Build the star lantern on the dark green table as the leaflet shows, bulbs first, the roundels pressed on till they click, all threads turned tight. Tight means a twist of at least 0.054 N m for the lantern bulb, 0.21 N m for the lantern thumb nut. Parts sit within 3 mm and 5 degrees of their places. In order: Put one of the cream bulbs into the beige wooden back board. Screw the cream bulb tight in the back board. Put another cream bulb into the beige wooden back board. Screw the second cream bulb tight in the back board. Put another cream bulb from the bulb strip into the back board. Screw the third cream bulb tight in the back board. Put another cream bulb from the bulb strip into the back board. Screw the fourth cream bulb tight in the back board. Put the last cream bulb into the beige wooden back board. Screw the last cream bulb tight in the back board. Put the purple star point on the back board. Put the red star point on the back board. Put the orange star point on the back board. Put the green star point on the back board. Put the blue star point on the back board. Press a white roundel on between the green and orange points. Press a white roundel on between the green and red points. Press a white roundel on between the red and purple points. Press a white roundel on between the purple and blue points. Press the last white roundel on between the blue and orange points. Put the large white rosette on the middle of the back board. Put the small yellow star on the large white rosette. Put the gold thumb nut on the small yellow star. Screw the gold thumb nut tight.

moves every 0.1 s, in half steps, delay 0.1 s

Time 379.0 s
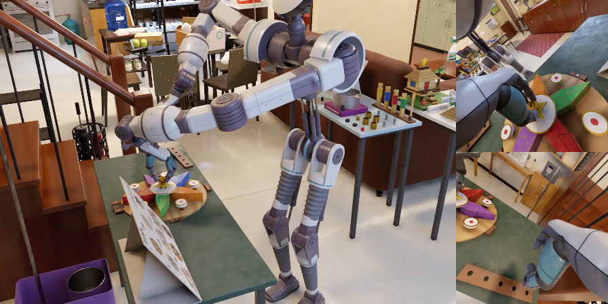C525 R420710770500600500406500466023t524528633i525589635m508555593e482584860 L424725671500600500400500498023t522462653i531419655m505419655e498645643

L500500500500488500500t500506500i499495500m500494500
L502500501500476500500t500506500i499494500
L503500499500454500500t500505500m501497500
L503502497500430500500i500499500m501500500e522516455
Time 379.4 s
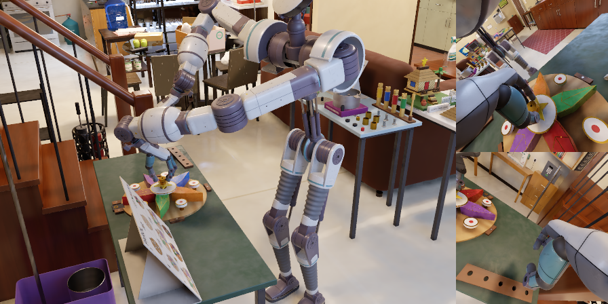C525 R420710770500600500406500466023t524528633i525589635m508555593e482584861 L425725671500600499402500479034t521468653i530413655m505414655e499647641

L504502495500410500500i500502500m500501500
L504500495502398501500
L506500496502392501500e571540391
L505498498502390501500
